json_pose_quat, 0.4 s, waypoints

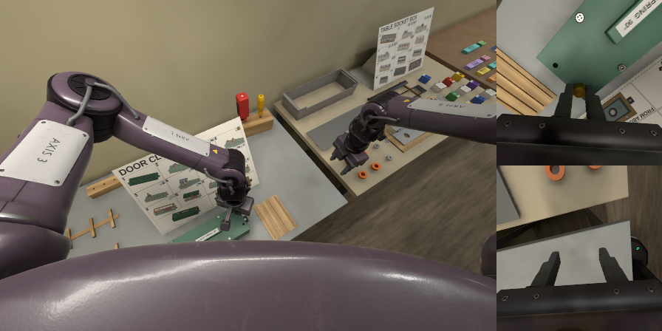R 495 -342 121, 0 0 -100, -93 -37 0, 58. L 334 39 76, 1 0 -100, 33 94 0, 18. Base. Head 0 60. Camera 125 -3 769, 49 0 -87, 0 -100 0
{"right": {"position": [0.495, -0.342, 0.121], "rotation": [0.000, 0.826, -0.563, -0.002], "gripper": 0.058}, "left": {"position": [0.334, 0.039, 0.076], "rotation": [0.003, 0.166, 0.986, -0.001], "gripper": 0.018}, "base": [0.000, 0.000, 0.000], "head": [0.000, 1.049]}

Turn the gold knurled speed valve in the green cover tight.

{"right": {"position": [0.495, -0.341, 0.121]}, "left": {"position": [0.331, 0.039, 0.076], "rotation": [0.001, 0.550, 0.835, 0.002], "gripper": 0.000}, "head": [0.000, 1.047]}
